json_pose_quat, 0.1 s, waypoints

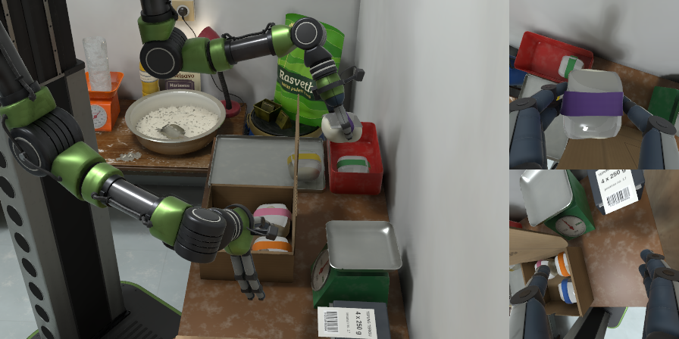R 582 -6 187, 17 44 -88, 40 -85 -35, 126, tips 0 -75 146, 12 74 147, -12 74 147. L 495 428 247, 21 29 -93, 74 -67 -4, 62, tips 0 38 145, 12 -42 146, -12 -40 147. Base. Camera 1142 -751 1098, -49 63 -60, 79 61 0
{"right": {"position": [0.582, -0.006, 0.187], "rotation": [0.208, -0.952, -0.182, -0.130], "gripper": 0.126, "thumb": [0.000, -0.075, 0.146], "index": [0.012, 0.074, 0.147], "middle": [-0.012, 0.074, 0.147]}, "left": {"position": [0.495, 0.428, 0.247], "rotation": [0.094, -0.900, -0.396, -0.159], "gripper": 0.062, "thumb": [0.000, 0.038, 0.145], "index": [0.012, -0.042, 0.146], "middle": [-0.012, -0.040, 0.147]}, "base": [0.000, 0.000, 0.000]}

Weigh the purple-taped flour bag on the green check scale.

{"right": {"position": [0.582, -0.007, 0.187], "rotation": [0.202, -0.954, -0.181, -0.129]}, "left": {"position": [0.552, 0.368, 0.246], "rotation": [0.059, -0.960, -0.227, -0.155], "gripper": 0.046, "thumb": [0.000, 0.029, 0.144], "index": [0.012, -0.034, 0.146], "middle": [-0.012, -0.031, 0.146]}}
